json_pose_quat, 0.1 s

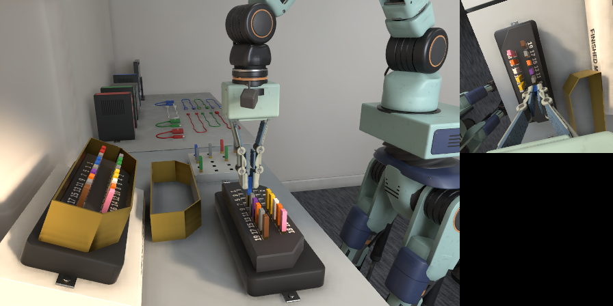R 503 179 130, 0 1 -100, 100 -1 0, 7. Base. Camera 675 810 394, -20 -93 -31, -98 21 -1
{"arm": {"position": [0.503, 0.179, 0.130], "rotation": [0.002, -0.712, -0.702, -0.005], "gripper": 0.007}, "base": [0.000, 0.000, 0.000]}

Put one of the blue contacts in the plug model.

{"arm": {"position": [0.503, 0.179, 0.116], "gripper": 0.000}}
